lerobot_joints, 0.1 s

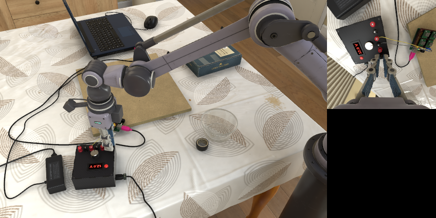R joints -11 52 123 0 90 0, 576 112 81, 0 0 -100, 18 -98 0, 9. Camera 242 555 715, 26 -68 -69, -93 -36 -1
{"j1.pos": -11.0, "j2.pos": 51.7, "j3.pos": 122.7, "j4.pos": 0.1, "j5.pos": 90.1, "j6.pos": 0.4, "grip.pos": 8}

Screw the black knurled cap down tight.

{"j1.pos": -11.3, "j2.pos": 51.8, "j3.pos": 122.6, "j4.pos": 0.2, "j5.pos": 90.1, "j6.pos": 27.6, "grip.pos": 6}
